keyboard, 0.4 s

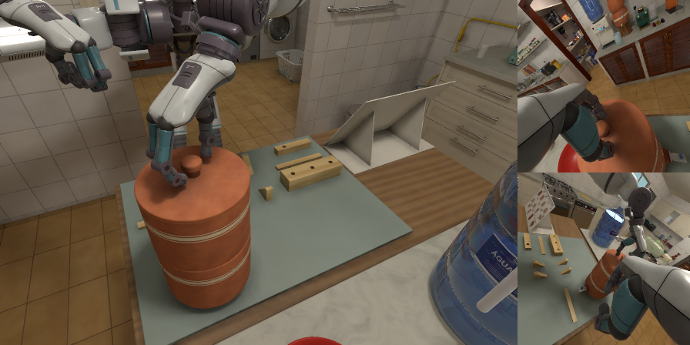R -351 256 561, 0 100 0, 91 0 -42, 11, tips 24 36 133, 26 80 135, 8 54 92. L -111 297 385, 2 100 0, 56 -1 83, 54, tips 21 -21 153, 30 -95 154, 6 -96 155. Base. Camera 656, 1 64 77, 100 -2 0

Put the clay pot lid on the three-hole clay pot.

L> r28
